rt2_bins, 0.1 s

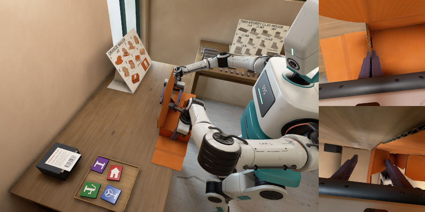R 529 -120 844, 0 97 -24, -100 0 0, 86. L 454 93 817, 24 0 -97, 0 -100 0, 3. Base. Camera 433 607 1547, 15 -69 -71, -96 -26 6

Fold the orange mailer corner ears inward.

0 128 128 128 128 128 128 163 128 128 128 128 128 128 255 128 128 128
